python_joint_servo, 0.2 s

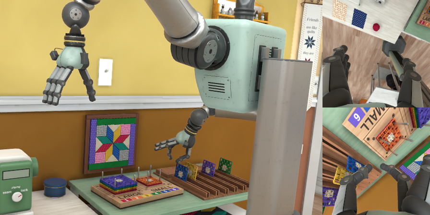R joints 1 43 -14 108 -59 -47 50, 490 -293 144, 41 11 -91, 69 61 39, 18, tips 0 -18 145, 23 102 129, 0 17 146, -23 103 129. L joints 11 124 -7 129 -71 29 -141, 341 444 484, 0 0 -100, 0 -100 0, 126, tips 0 76 145, 23 -74 147, 0 -74 147, -23 -74 147. Torso joints 931. Base. Camera -561 1167 635, 61 -78 -14, -77 -63 8
right.servo_j([0.009, 0.756, -0.241, 1.887, -1.034, -0.820, 0.876])
right.gripper.move(0.018)
right.move_thumb(0.000, -0.018, 0.145)
right.move_index(0.023, 0.102, 0.129)
right.move_middle(0.000, 0.017, 0.146)
right.move_ring(-0.023, 0.103, 0.129)
left.servo_j([0.194, 2.167, -0.126, 2.259, -1.242, 0.503, -2.466])
left.gripper.move(0.126)
left.move_thumb(0.000, 0.076, 0.145)
left.move_index(0.023, -0.074, 0.147)
left.move_middle(0.000, -0.074, 0.147)
left.move_ring(-0.023, -0.074, 0.147)
torso.move(0.931)
base.move(0.000, 0.000, 0.000)

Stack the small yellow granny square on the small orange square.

right.servo_j([0.096, 0.813, -0.246, 1.804, -1.215, -0.716, 0.845])
right.gripper.move(0.019)
right.move_thumb(0.000, -0.020, 0.145)
right.move_index(0.023, 0.102, 0.130)
right.move_ring(-0.023, 0.102, 0.130)
left.servo_j([0.195, 2.167, -0.127, 2.260, -1.243, 0.503, -2.466])
